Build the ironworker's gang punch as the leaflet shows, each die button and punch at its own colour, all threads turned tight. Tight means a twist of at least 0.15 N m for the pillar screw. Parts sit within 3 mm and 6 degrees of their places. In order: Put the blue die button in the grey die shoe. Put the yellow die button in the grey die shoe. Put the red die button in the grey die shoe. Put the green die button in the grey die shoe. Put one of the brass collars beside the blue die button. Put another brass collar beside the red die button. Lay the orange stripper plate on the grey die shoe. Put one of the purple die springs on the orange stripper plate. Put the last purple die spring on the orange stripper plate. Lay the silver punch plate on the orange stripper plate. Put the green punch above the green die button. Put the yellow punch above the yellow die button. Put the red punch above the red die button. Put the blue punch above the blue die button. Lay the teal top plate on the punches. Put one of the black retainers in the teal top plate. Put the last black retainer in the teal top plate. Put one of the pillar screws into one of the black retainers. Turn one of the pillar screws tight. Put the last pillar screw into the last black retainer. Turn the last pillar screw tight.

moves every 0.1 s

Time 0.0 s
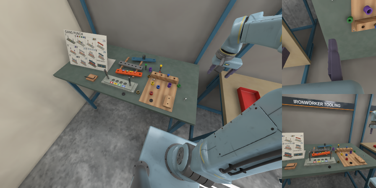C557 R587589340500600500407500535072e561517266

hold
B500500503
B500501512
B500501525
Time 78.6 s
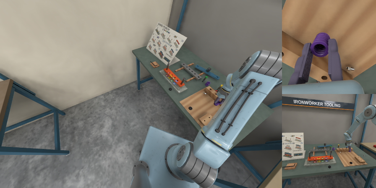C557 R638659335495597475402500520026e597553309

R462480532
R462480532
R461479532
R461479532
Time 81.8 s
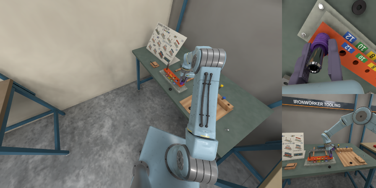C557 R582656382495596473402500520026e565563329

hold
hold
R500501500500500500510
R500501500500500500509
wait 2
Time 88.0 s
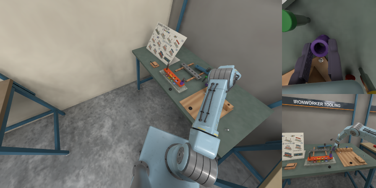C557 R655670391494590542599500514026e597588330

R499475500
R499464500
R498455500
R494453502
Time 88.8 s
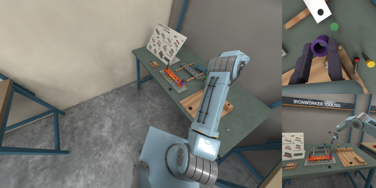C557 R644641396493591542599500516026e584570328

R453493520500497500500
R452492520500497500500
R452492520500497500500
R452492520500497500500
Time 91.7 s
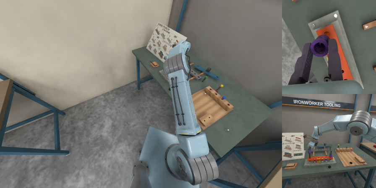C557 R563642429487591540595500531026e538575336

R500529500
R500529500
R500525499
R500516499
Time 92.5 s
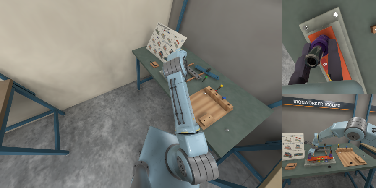C557 R563656429487590540595500531026e539582338

R500502500500500500510
hold
hold
hold
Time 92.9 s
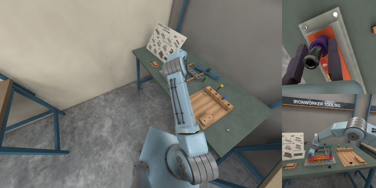C557 R563657429487590541595500531036e539582338

R500496500
R501490500
R501480500
R501469500
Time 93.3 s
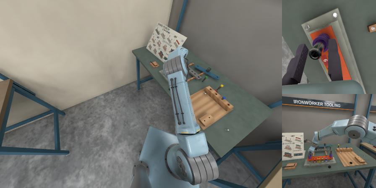C557 R563650429487590541595500531036e539579337

R505470499498492500527
R512481496496479499500
R520496493495470497500
R522504492495466496500
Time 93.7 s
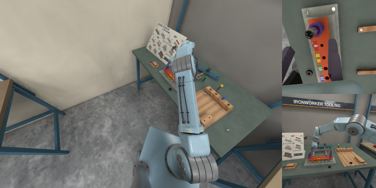C557 R569644426478593529579500561063e548577338

R523507491495464496500
R525508492495463495500
R525508489496464494500
R522508486497464494500
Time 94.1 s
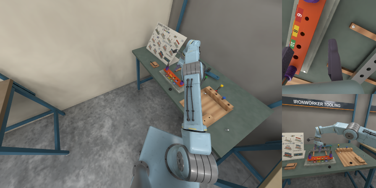C557 R580647422475596510535500594063e564588340

R522508484498464494500
R523508484499464493500
R522507485500464493500
R523506487500464493500
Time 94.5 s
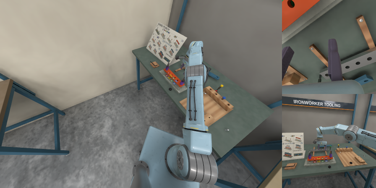C557 R589650416482598498488500599063e570593341

R525507491501464494500
R525507495503464494500
R526507497504464494500
R526506499504464495500
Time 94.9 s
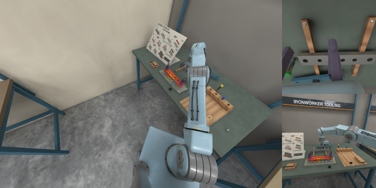C557 R601653413495600496432500573063e574594340

R527506501505464495500
R527506502506465496500
R526505502506465497500
R527506501506464497500
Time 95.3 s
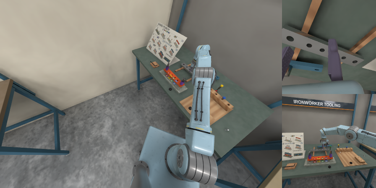C557 R613656414501600503404500527063e580594338

R525506499506464498500e513495494
R523505497507464499500e515492493
R523505496507466501500e520495491
R521505496506468501500
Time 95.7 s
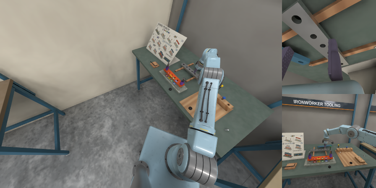C557 R624658413496599513404500473063e588592335

R516505496505474501500
R511503497503483501500
R506501499502491501500
hold
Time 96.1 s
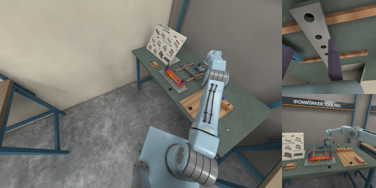C557 R628660412492598516412500452063e594594333

R500500500
hold
hold
R498501503501500501500
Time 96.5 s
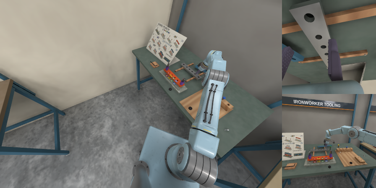C557 R628660412492598516412500452063e594594333

R496502508504500502500
R493505514507500504500
R489506518509500506500
R488507521511501506500
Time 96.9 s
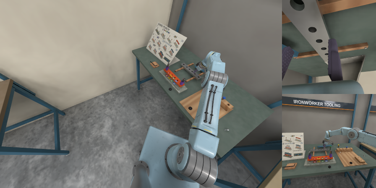C557 R624662418485595527412500452063e595598333

R488506522512501506500
R488507521512500507500
R489509520511500507500
R492514513507501504500
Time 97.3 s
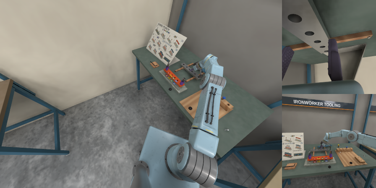C557 R619666427476588542412499452063e597603333

R496517506503501501500
R500514503501500501500
R503511502
hold
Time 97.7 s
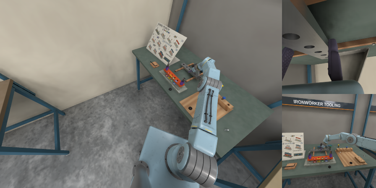C557 R619671428475587543412499453063e597610334

hold
hold
R500501500500500500460
R500500500500500500460
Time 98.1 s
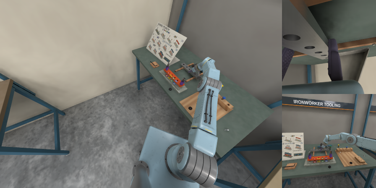C557 R619671428476587543412499453060e597611334

R501500500500500500460
R501500500500500500460
R500500500500500500460
R500500500500500500490
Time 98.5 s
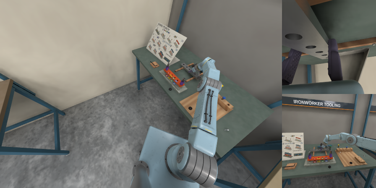C557 R619671428476587543412499453048e597611334

R500500500500500500490
R500500500500500500490
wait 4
R499495500
R497489499
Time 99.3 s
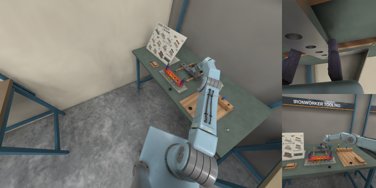C557 R619671428476587543412499453048e597610334

R492478495
R486466491
R481463485
R477470480
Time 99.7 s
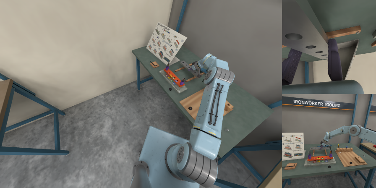C557 R612660423475587543412498453048e595590331

R474474476e488443485
R470473472e483444483
R466470469
R465468468501499499500
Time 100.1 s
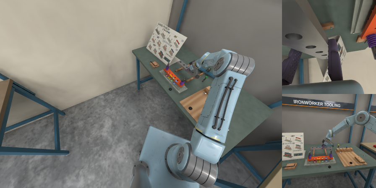C557 R598649410475587543412498453048e589566323

R466469468
R467471470
R470474474
R480480482
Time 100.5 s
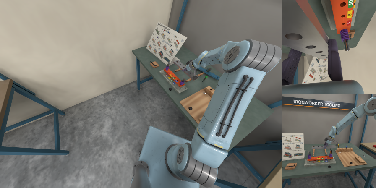C557 R586640399475587543412499452048e582548313

R488487489
R496493496
hold
hold
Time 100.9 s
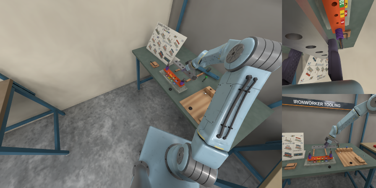C557 R582637396475587542412498452048e580545310

hold
hold
R500496499502500499500
R501495499
R501495499
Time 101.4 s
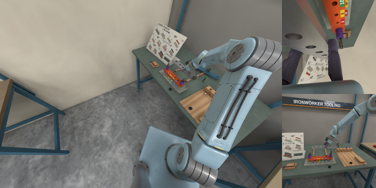C557 R582637396475587543412499452048e580545310

hold
hold
R493497501
R485497504
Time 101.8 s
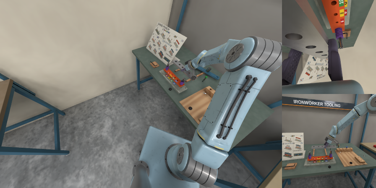C557 R580637397475587543412499452048e579545310

R475498506
R472499507
R475502506500500500500
R482504504
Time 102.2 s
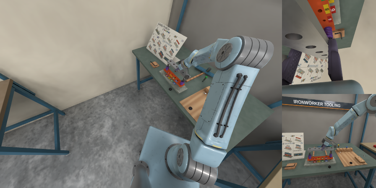C557 R569639400475587542412498452048e573545313

R491505502
R497504500
R500503499
R501503499
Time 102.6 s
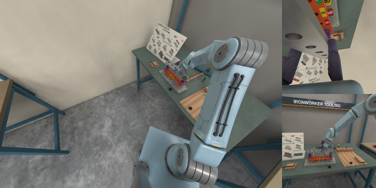C557 R568642400475587543412498452048e573547315

hold
hold
hold
hold
R500501500
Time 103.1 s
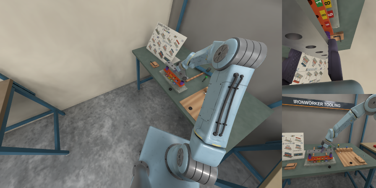C557 R568643400475587542412498452048e573548315

R500506500
R501511499
R501512499
R500510499
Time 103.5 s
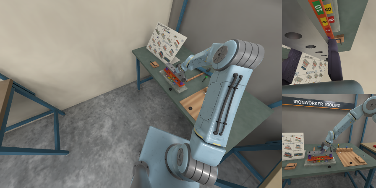C557 R568648400475587542412498452048e575550317

R500505500
hold
R501497499
hold
R500497499
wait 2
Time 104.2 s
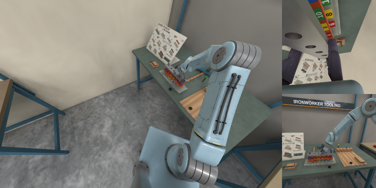C557 R568651400475587542412498452048e576552318

R500500500500500500510
hold
hold
hold
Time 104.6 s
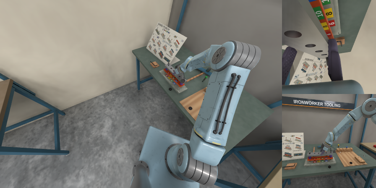C557 R568651401475587542412499452058e576552318

R499498499
R498492499
R502484498499498500475
R510476498497495499500
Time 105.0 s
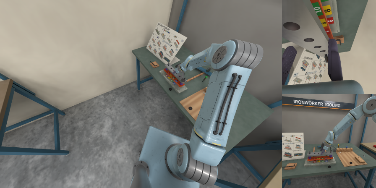C557 R567648400475587542413498452058e575550317

R525480498495489496500e499497498
R541494498492481493500
R551506497489477491500
R556508496489476490500
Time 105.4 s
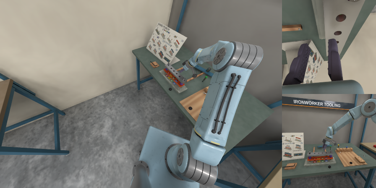C557 R584643399475594525428499431033e578553319

R554507496491476489500
R555507496492476488500
R557507497493475487500
R555507498494476487500
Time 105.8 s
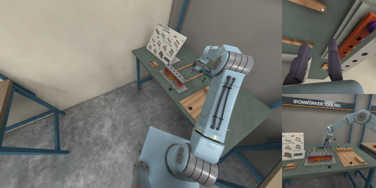C557 R608646398488599505458500409033e587566324

R556507498495476486500
R555507498497476486500
R555506498499476485500
R551505500500478486500
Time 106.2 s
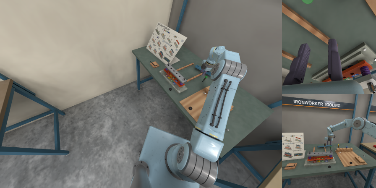C557 R633649397508600499493500400033e594576327

R542504501500481489500
R529504500500487493500
R514501500501493496500
R505500501
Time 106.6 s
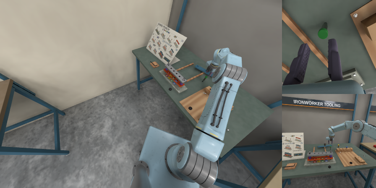C557 R646651397519598502513500401033e598581326

R502500500
R500500500
hold
hold
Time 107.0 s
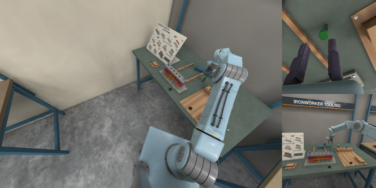C557 R647650397520598503515500401033e599581326

hold
R499501500
hold
hold
hold
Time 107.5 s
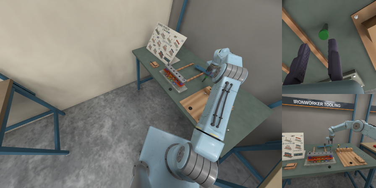C557 R647651397520598503515500401033e598580326

R500506500
R500513500
R500518501
R499519501
